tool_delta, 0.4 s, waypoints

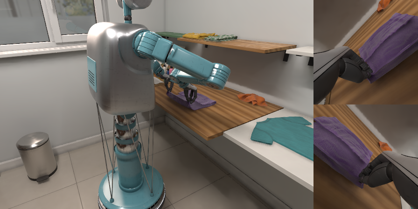R 194 485 1110, 3 100 2, 87 -4 50, 0, tips 16 41 124, 22 50 125, 4 46 124. L 79 485 1312, 4 100 2, -87 4 -50, 0, tips 13 -44 123, 21 -49 125, 4 -47 125. Base. Camera 1328, -1 41 91, 100 2 0

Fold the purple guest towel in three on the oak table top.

R500488514500500500500t505538478i495474485m502489493 L500514515500500500500t507466480i497524486m502513492 B500500500
